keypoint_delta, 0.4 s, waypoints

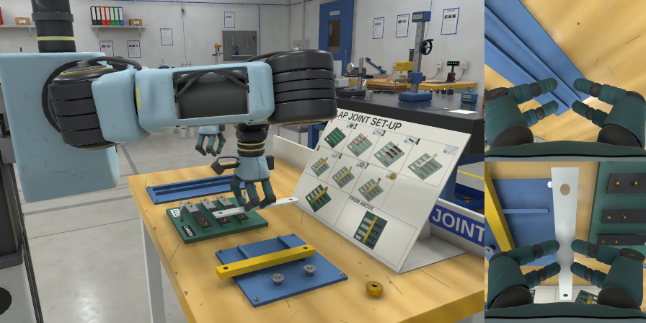R 15 346 795, 0 100 0, -40 1 92, 13, tips 19 -14 109, 19 15 109, -19 15 109, -19 -14 109. L -111 338 1237, 0 100 0, 31 0 95, 19, tips 19 18 109, 19 -17 109, -19 -17 109, -19 17 109. Base. Camera 425, -1 28 96, 100 2 0

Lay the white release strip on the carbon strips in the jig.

R396503617494501511504501487t500504497i500493496m500494496r500506496 L500500501501500504498500496t500499500i500500500m500500500r500500500 B500500500
